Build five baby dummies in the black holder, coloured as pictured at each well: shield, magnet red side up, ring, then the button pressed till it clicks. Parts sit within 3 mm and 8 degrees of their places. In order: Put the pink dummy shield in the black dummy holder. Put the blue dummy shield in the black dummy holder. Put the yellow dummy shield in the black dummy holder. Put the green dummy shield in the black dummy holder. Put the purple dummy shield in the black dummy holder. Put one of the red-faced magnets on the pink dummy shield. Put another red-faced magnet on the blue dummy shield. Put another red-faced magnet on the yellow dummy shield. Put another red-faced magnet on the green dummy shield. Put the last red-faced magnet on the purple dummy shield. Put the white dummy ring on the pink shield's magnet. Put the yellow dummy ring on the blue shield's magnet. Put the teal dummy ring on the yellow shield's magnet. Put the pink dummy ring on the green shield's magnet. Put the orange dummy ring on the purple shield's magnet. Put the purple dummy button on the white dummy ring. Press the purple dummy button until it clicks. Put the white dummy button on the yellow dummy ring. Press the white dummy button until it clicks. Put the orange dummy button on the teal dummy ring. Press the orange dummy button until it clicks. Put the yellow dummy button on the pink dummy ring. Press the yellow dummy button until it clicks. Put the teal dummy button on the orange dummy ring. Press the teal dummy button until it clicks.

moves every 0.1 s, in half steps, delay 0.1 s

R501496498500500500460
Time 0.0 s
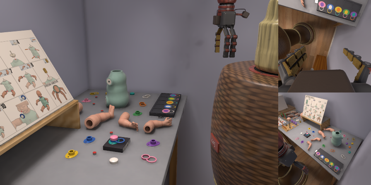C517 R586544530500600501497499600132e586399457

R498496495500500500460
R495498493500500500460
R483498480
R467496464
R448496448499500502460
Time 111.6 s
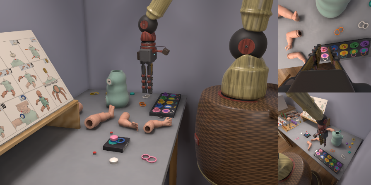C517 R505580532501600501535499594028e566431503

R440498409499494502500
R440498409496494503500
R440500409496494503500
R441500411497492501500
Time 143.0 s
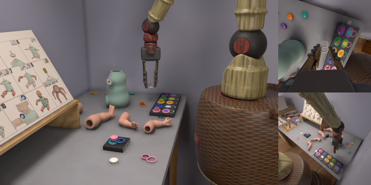C517 R510584568500600505600500506031e563435518

R525498421502430501500
R524498423502430501500
R522500422501430503500
R522506422501430503500
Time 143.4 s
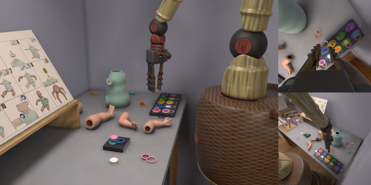C517 R516584550495600507579500561031e570431508

R523520425501430503500
R521532430500436504500
R516540443500448504500
R513542460498462504500
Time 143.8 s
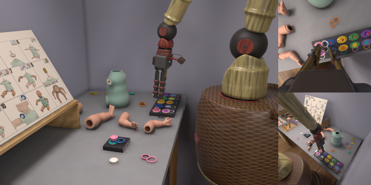C517 R520588533490599505539499592031e574431502

R509536478499478502500
R504526491499490502500
R501514498
R503506499
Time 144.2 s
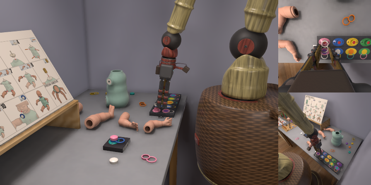C517 R522596527488599503521500598031e570434503

hold
hold
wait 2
R502498501
R501498503
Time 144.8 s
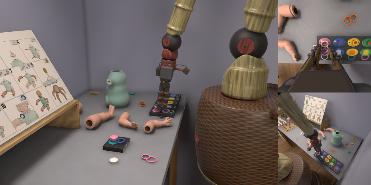C517 R522597527488599503521500598031e570435503

hold
hold
hold
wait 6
R502498501500496500500
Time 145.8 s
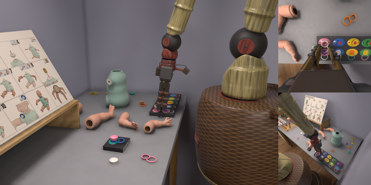C517 R522597528488599503521500598031e569435504

R500498500500494500500
R498498499500492500500
R498500499500492500500
R500504500
